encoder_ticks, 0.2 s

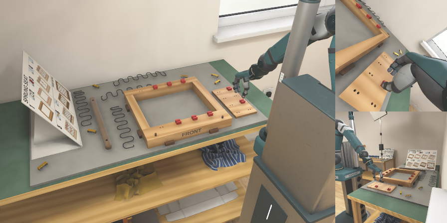R joints -92 18 123 2 0, 28 504 85, 0 0 -100, -3 100 0, 33, tips 15 23 124, 22 70 125, 4 70 125. Torso joints 569. Base. Camera -683 -414 830, 28 74 -61, 93 -36 -1
1002,2250,3448,2074,2051,33,15,23,124,22,70,125,4,70,125,569,0,0,2048

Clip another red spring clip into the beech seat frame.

1022,2290,3457,2025,2049,32,15,23,124,22,70,125,4,71,125,569,0,0,2048
